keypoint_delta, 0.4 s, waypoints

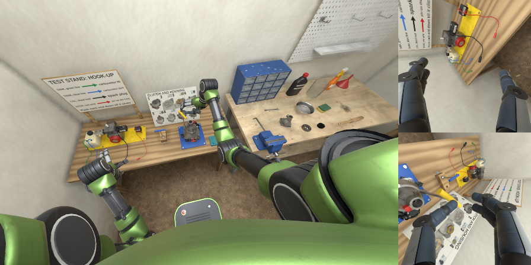R -91 639 560, -81 58 1, -58 -81 1, 25, tips 0 -22 145, 12 21 147, -12 21 147. L -458 686 235, -46 65 61, 39 76 -51, 126, tips 0 75 145, 12 -74 147, -12 -74 147. Base. Head -12 58. Camera 1834, 0 85 53, 100 0 0

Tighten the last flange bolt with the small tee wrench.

R489515569532505406536498372t500500500i500500500 L500500500500500500499500500 B500500500
